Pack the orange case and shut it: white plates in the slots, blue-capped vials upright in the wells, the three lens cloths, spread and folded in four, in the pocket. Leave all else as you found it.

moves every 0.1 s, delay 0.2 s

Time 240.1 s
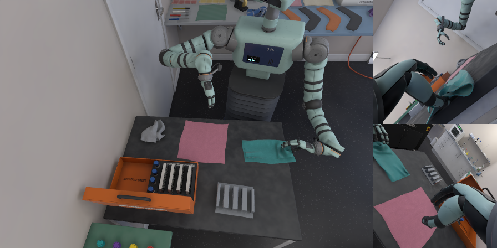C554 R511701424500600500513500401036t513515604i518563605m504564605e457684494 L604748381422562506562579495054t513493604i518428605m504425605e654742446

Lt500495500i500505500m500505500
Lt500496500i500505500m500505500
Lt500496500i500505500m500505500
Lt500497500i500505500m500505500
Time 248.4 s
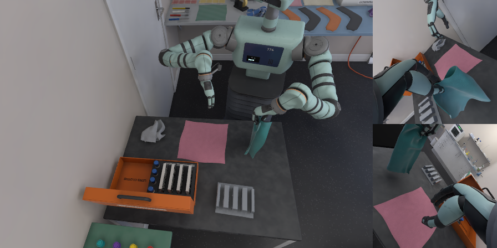C554 R511701424500600500513500401036t513515604i518563605m504564605e457683494 L560693385500600500599500488000t513470606i518459605m502463605e636694399

hold
hold
hold
hold
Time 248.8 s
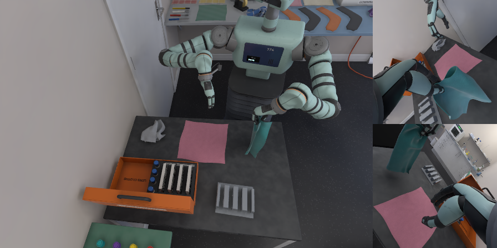C554 R511701424500600500513500401036t513515604i518563605m504564605e457683494 L560693385500600500599500488000t513470606i518459605m502463605e636693399

hold
hold
hold
hold
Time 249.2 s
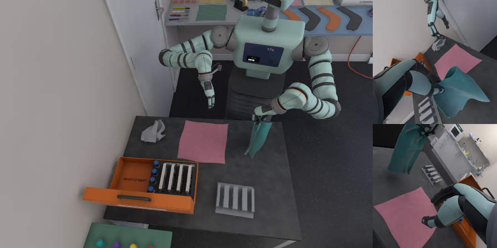C554 R511701424500600500513500401036t513515604i518563605m504564605e457683494 L560693385500600500599500488000t513470606i518459605m502463605e636693399

hold
hold
hold
hold
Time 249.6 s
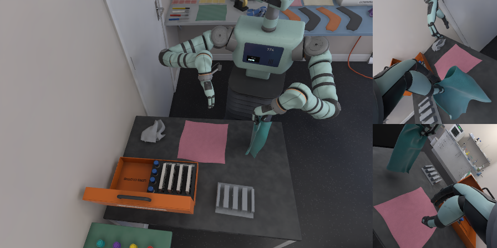C554 R511701424500600500513500401036t513515604i518563605m504564605e457683494 L560693385500600500599500488000t513470606i518459605m502463605e636693399

hold
hold
hold
hold
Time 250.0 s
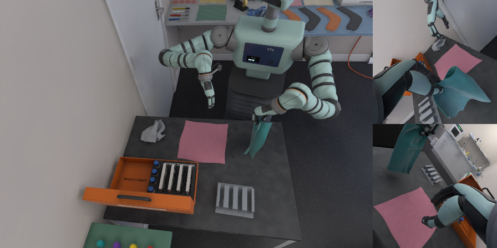C554 R511701424500600500513500401036t513515604i518563605m504564605e457683494 L560693385500600500599500488000t513470606i518459605m502463605e636693399

hold
hold
hold
hold
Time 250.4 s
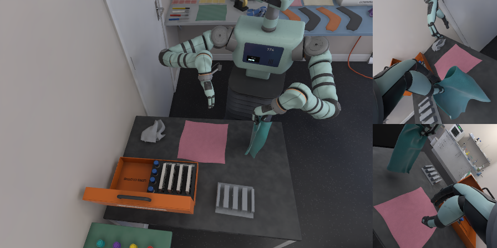C554 R511701424500600500513500401036t513515604i518563605m504564605e457683494 L560693385500600500599500488000t513470606i518459605m502463605e636693399

L503498500500496500500
L505497498500492500500
L507495497500488500500
L508493497500484500500
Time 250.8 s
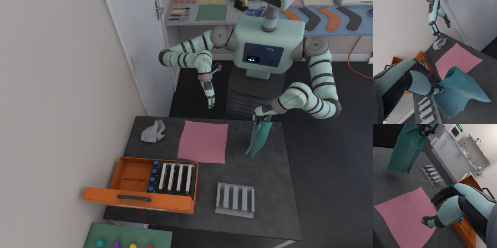C554 R511701424500600500513500401036t513515604i518563605m504564605e457683494 L561693385500600500600500494000t513470606i518459605m502463605e638693399

L509493496500482500500
L509494496500482500500e509498499
L509494497500482500500
L508494496500482500500
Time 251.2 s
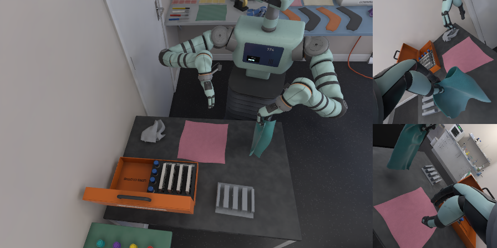C554 R511701424500600500513500401036t513515604i518563605m504564605e457683494 L564691382500600500598500520000t512470606i518459605m502463605e642691398

L508493496500483500500
L509493496499483500500
L509494496499482500500
L509494496500482500500e506491499
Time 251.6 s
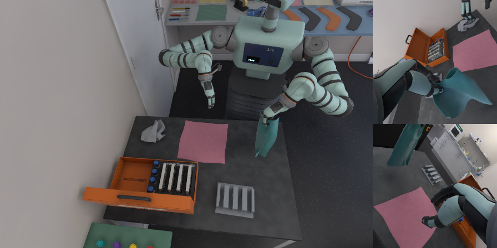C554 R511701424500600500513500401036t513515604i518563605m504564605e457683494 L567688380501600500589500546000t512470606i518459605m502462605e647687397

L509494496500482500500e505491499
L508493496500482500500
L508493496500483500500
L509493497500483500500
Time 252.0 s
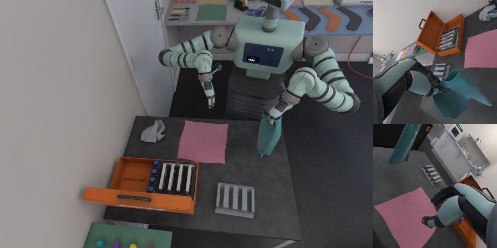C554 R511701424500600500513500401036t513515604i518563605m504564605e457683494 L571686378500600500573500569000t512470606i518459605m502462605e650682397

L509493497500482500500
L509494496500482500500
L509494496500482500500
L508493496500482500500e500485499
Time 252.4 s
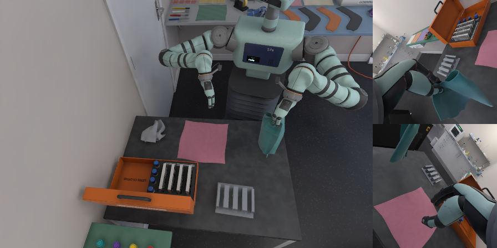C554 R511701424500600500513500401036t513515604i518563605m504564605e457683494 L574684376500600500554500584000t512470605i518459605m502462605e652676396

L509493496499483500500
L508494496499483500500
L508494497500484500500
L507494497500486499500
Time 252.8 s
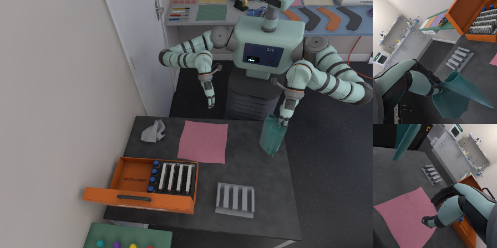C554 R511701424500600500513500401036t513515604i518563605m504564605e457683494 L578682374500600500527500596000t512469605i518459605m502462605e653666396

L505495498500490500500
L504496500500493500500
hold
L501498501500499500500
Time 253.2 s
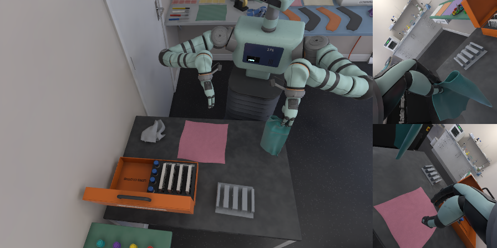C554 R511701424500600500513500401036t513515604i518563605m504564605e457683494 L580681372500600500510500599000t512469605i518459605m502462605e653660397

hold
hold
L501499501
hold
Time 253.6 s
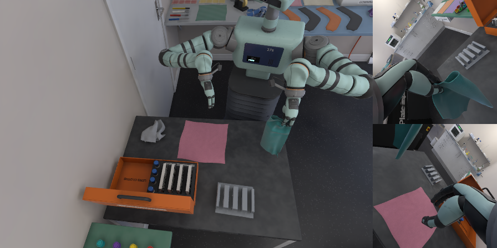C554 R511701424500600500513500401036t513515604i518563605m504564605e457683494 L580680372500600500509500600000t512469605i518459605m502462605e653659397

L501499502
hold
L501499501
hold
hold
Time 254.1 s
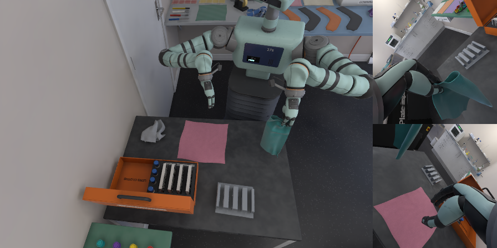C554 R511701424500600500513500401036t513515604i518563605m504564605e457683494 L580681372500600500509500600000t512469605i518459605m502462605e653660397

hold
hold
hold
hold
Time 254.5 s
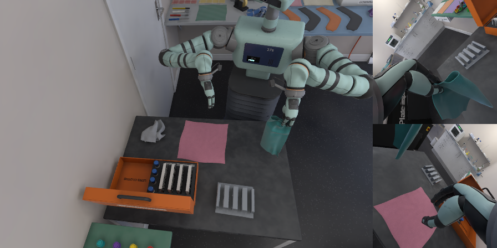C554 R511701424500600500513500401036t513515604i518563605m504564605e457683494 L580681372500600500509500600000t512469605i518459605m502462605e653660397

B500500499
B503497492
B508492478
B513488463
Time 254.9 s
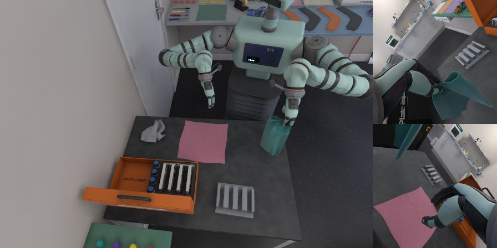C554 R510701424500600500512500401036t513515604i518563605m504564605e456683495 L579681372500600500510500600000t512469605i518459605m502462605e652660396

B517483450
B520479440
B522477434
B523476431
